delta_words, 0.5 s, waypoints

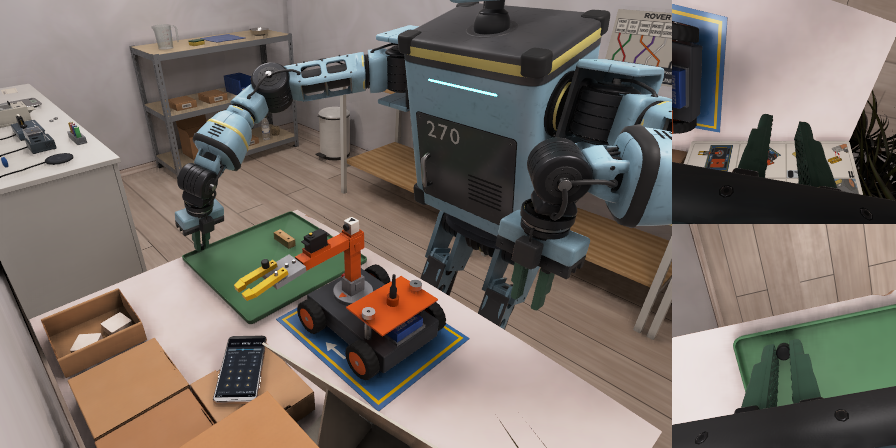R -368 679 1042, -16 97 18, 75 0 66, 13. L 285 468 562, 0 100 0, 64 0 -77, 23. Base. Camera 1517, -1 51 86, 100 2 0

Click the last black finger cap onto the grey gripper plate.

R right 93 up 100 near 140 ccw 31 tipright 5 close 13 L right 0 B500500500
